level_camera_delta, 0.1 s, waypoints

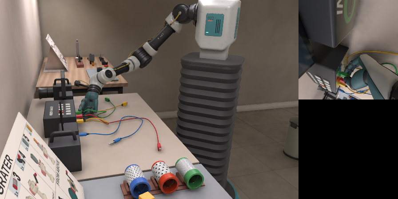R -303 455 1156, -16 -2 -99, -4 100 -1, 5, tips 13 35 124, 22 56 125, 7 55 124, -10 43 56, -22 42 51. Base. Camera 503, 1 32 95, 100 -4 0

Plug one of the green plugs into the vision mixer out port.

R503502501498500501495t505528487i498487495m498488493r500500500l500500500 B500500500
